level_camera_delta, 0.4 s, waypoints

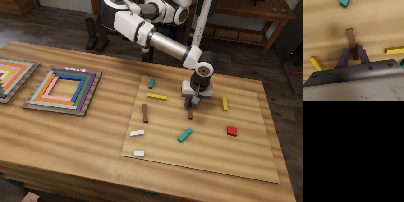R 203 603 453, 1 100 0, -100 1 8, 31. Base. Camera 641, 5 79 61, 100 -6 0

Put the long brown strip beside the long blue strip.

R501506500500500500500
